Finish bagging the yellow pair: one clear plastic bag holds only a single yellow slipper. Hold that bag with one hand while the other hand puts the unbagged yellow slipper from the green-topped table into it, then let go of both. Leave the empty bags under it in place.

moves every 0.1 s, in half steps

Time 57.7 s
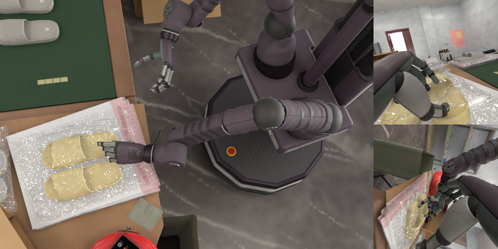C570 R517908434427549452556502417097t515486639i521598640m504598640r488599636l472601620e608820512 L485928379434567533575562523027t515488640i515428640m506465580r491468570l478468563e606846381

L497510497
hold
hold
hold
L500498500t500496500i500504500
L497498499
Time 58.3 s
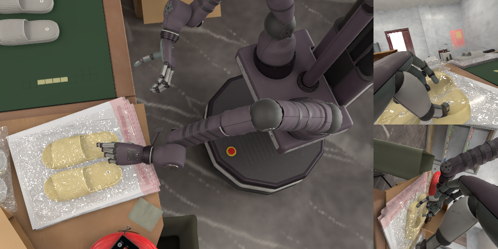C570 R517908434427549452556502417097t515486639i521598640m504598640r488599636l472601620e608820512 L485929378434567533575562523025t515488640i515429640m506465580r491468570l478468563e605847380

L497500499t500496500i500504500
Lt500496500i500504500
L502502499i500504500
Lt500496500i500504500
L502502499t500496500i500504500
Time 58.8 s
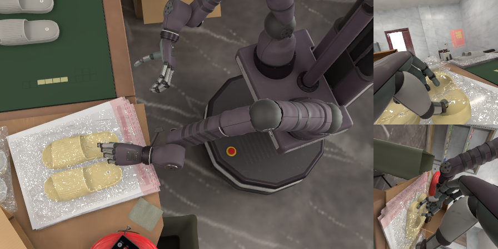C570 R517908434427549452556502417097t515486639i521598640m504598640r488599636l472601620e608820512 L484930378434567533575562523016t515482640i515436640m506465580r491468570l478468563e605848380

Lt500496500i500504500
L502502499t500496500i500505500
Lt500496500i500505500
L502502499t500496500i500505500
Lt500496500i500505500
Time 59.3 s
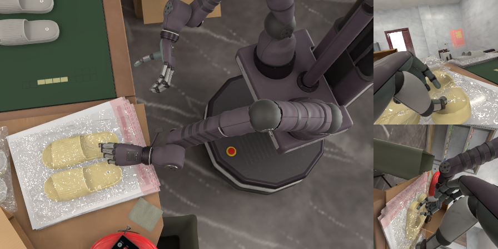C570 R517908434427549452556502417097t515486639i521598640m504598640r488599636l472601620e608820512 L484931378434567533575562523006t515475640i515442641m506465580r491468570l478468563e604848380

L500502500t500496500i500505500
Lt500496500i500505500
Lt500496500i500505500
L502500499t500496500i500505500
L503502501t499495500i500506500
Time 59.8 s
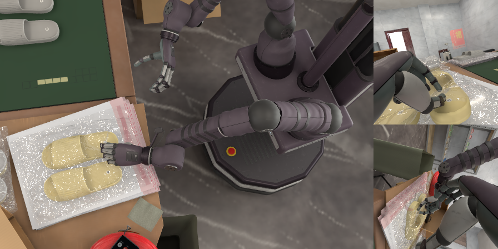C570 R517908434427549452556502417097t515486639i521598640m504598640r488599636l472601620e608820512 L484931378434567533575562523000t516469640i515450641m506465580r491468570l478468563e604849380

Lt499495500i500506500
L502502499t499495500i500506500
Lt500494500i501506499
L506492500t500493499
L512484504t500494498i501508497
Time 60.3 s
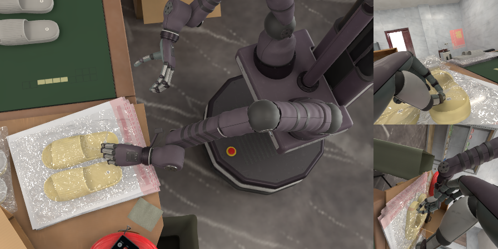C570 R517908434427549452556502417097t515486639i521598640m504598640r488599636l472601620e608820512 L484932378434567533575562523000t515467641i515453643m506465580r491468570l478468563e604849380

L519482506t501490497i502512495m500500498r500500498l500500498
L524484509t501486495i503516493m500500496r500500496l500500497
L529492509t501485495m500500496
L533498510m500500496r500500496l500499497
L535500509m500500496r500499496l500499497
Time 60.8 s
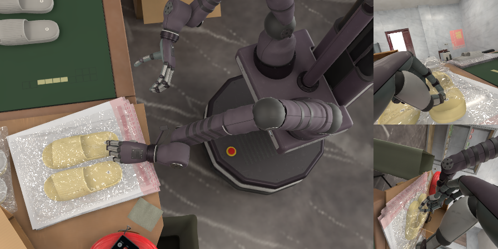C570 R517908434427549452556502417097t515486639i521598640m504598640r488599636l472601620e608820512 L489930380434567533575562523000t516467641i517454642m506465575r491468566l478468559e607845380

L535502509m500500496l500499497
L536500511m500500496r500499497l500499497e509488508
L533502510m500500496r500499497l500499497
L524500509m500499496r500499497l500499497
Lr500499497
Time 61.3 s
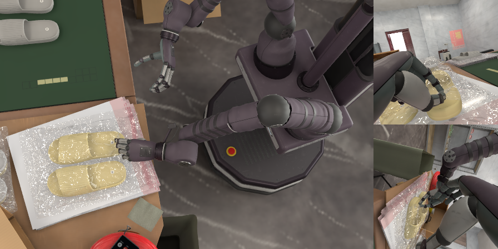C570 R517908434427549452556502417097t515486639i521598640m504598640r488599636l472601620e608820512 L496930382434567533575562523000t516467641i517454642m507464568r491466560l478466554e610842382

Lm500499498r500499498l500499498
Lm500498498r500498498l499499499
hold
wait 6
Rt510506502i500505500m500501501
Rt543532500i502520496m499516502r499507500l500501500
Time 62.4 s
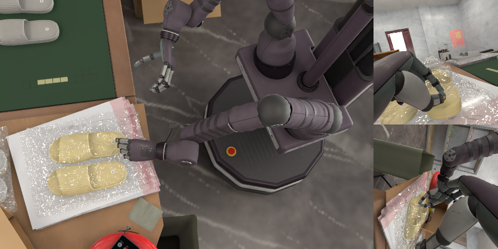C570 R517908434427549452556502417097t518487640i521600640m504599640r488599636l472601620e608820512 L496930382434567533575562523000t516467641i517454642m507462566r491464557l477465552e610841382

Rt565566484i504545483m500541497r498526498l497510496
Rt554592460i505548476m500551489r497540492l492522488
Rt507597446i504534478m500546480r495550476l490523485
Rt479568459i502516486m500530479r496534478l491521483
Rt480530481i501506493m500515487r498515488l494512489
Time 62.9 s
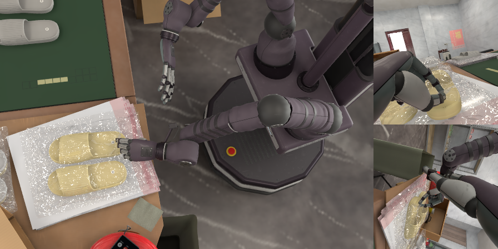C570 R517908434427549452556502417036t576609586i527657613m504664623r482656616l462628604e608820512 L496930382434567533575562523000t516467641i517454642m507462566r491464557l477465552e610841382

Rt488507498i501500500m500501499
Rt494495509i502490510m500461525r501481516l499497503
Rt489486517i502473522m501391517r504424526l503464520
Rt481479518i502469523m501372461r508379487l513411507
Rt474482512i501477514m501414426r508399433l518405461
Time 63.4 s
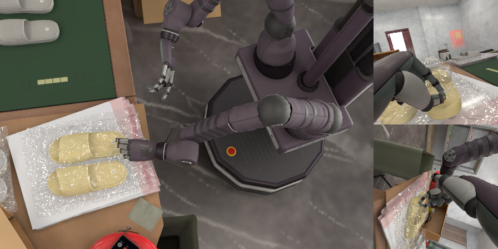C570 R517908434427549452555502417000t554602601i529633632m505556631r487574637l463587620e608820512 L496930382434567533575562523000t516467641i517454642m507462566r491464557l477465552e610841382

Rt481488504i501489506r505453429l515443438
Rt490495501i500492504l506488454
Rt499497501m500501492r500500492
Rt500497501m500502494r499502494
Rl500500499
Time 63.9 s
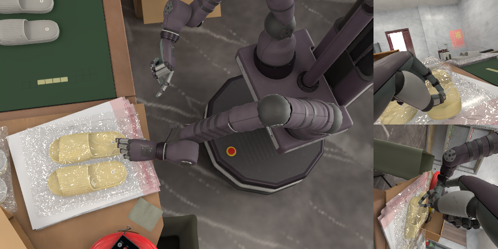C570 R517908434427549452556502417000t535590605i530618640m505531568r491528564l478530557e608820512 L496930382434567533575562523000t516467641i517454642m507462566r491464557l477465552e610841382

Ri500499500
hold
R497502491503498501500 L502494499
R490506478508496504500 L504490501
R482512460513494506500 L504486501
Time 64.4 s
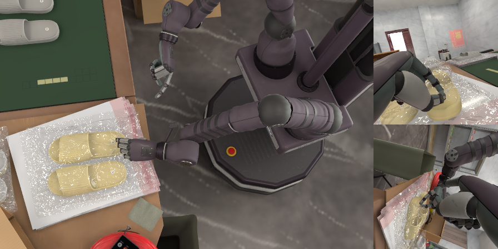C570 R515909432427549452557505418000t534588606i530617640m505532567r491529561l478530557e606821511 L496929382434567533575562523000t516467641i517454642m507462566r491464557l477465552e610841382

R475516445518492509500 L504484501
R470518436520490510500 L504484501
R468520431522488509500 L503484501
R468520431522488509500 L503484501
R467520429522488509500 L504482501
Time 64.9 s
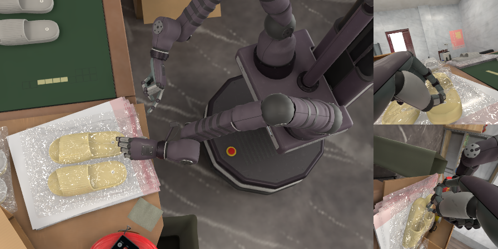C570 R508914419428552454562521425000t534588606i530617640m505532567r491529561l478530557e597823503 L496926382434567533575562523000t516467641i517454642m507462566r491464557l477465552e612839382

R469522433520490510500 L504486501
R467522433520490510500
R467524440516492509500
R467526446513492508500
R467530454
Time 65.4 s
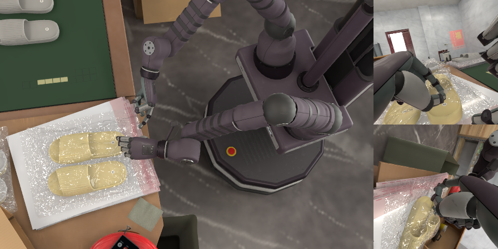C570 R501920405427553456565534432000t534588606i530617640m505532567r491529561l478530557e588828492 L497925382434567533575562523000t516467641i517454642m507462566r491464557l477465552e613838382

R467530460505496502500
R467532467
R467532471
R468528475
R470522481
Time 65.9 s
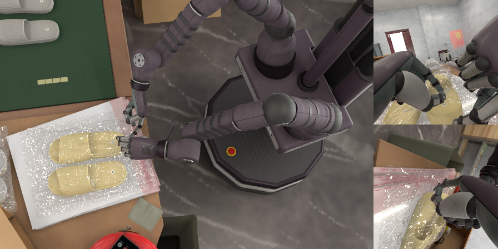C570 R493926399428553456566535434000t534588606i530617640m505532567r491529561l478530557e580834484 L497925382434567533575562523000t516467641i517454642m507462566r491464557l477465552e613838381

R471516484
R475512488
R475506488501500502500
R477504489
R477500489
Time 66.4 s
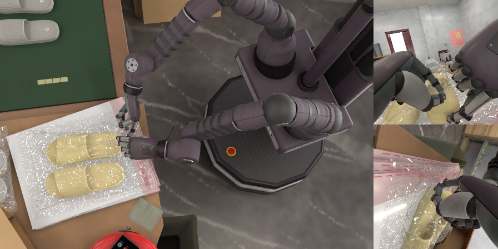C570 R488929396427553456566536434000t534588606i530618640m505532567r491529561l478530557e576839480 L497925382434567533575562523000t516467641i517454642m507462566r491464557l477465552e613838381

R480500490
R480498490
R480498490
R482498491
R485498494
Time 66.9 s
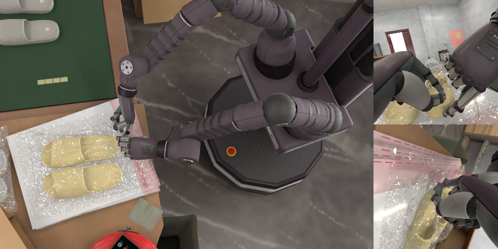C570 R483929394427553456566536434000t534588606i530618640m505532567r491529561l478530557e574842477 L497925382434567533575562523000t516467641i517454642m507462566r491464557l477465552e613838382

R492498496i499498501
R497498497
hold
hold
hold
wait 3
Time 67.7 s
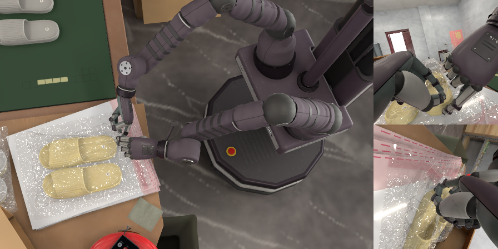C570 R482929393427553456566536434000t534588606i529617640m505532567r491529561l478530557e573842476 L497925382434567533575562523000t516467641i517454642m507462566r491464557l477465552e613838381

hold
Ri500499500
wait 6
R510496505
R520492508i500501500
R532488514i500501500
R543482519
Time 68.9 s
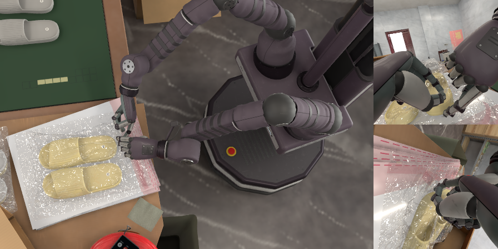C570 R486928395427553456566536434000t534588606i529618640m505532567r491529561l478530557e574840478 L497925382434567533575562523000t516467641i517454642m507462566r491464557l477465552e613838381

R551474525
R557464529
R561452536 L503504501
R563442548 L503512501
R561434562 L504518501
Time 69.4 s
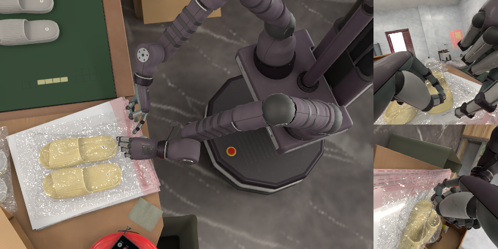C570 R498919403427553456566536434000t534588606i529618640m505532567r491529561l478530557e584831486 L497927382434567533575562523000t516467641i517454642m507462566r491464557l477465552e612839381

R559430575 L504520501
R549430587 L504518501501500502500
R540434598 L503518501
R528438607 L503514501t500492497i500509495m500500502r500501503l501501502
R519444610 L504504499t499502499i499495498m500502508r500502506l501503506
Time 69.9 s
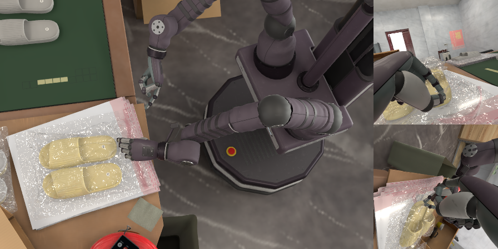C570 R507905422427552456566536434000t534588606i529618640m505532567r491529561l478530557e599822501 L497931383434567534575562523000t516467640i516454642m507462567r491464559l477466554e610841381

R512454597 L508490499t499510499i498485498m500502509r500505509l500502507
R508466578 L515478499t500512500i499485499m500502510r500503509l500501506
R505480547 L525462498t500509500l500501505
R503488522 L532450493t500503500i500497500m500501504
L543438483m500500502r500500501
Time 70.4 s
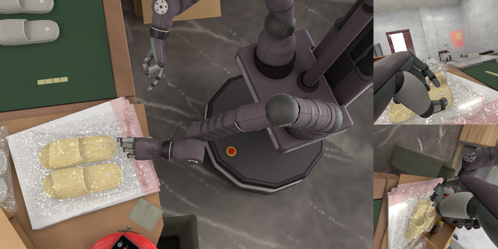C570 R508899434427553456566536434000t534588606i529618640m505532567r491529561l478530557e607820508 L501924382433567534574562524011t515478640i515438640m507465579r491468569l478468563e614837380

L551434470
L560428454
L566424439e585452469
L570420432
L571422429
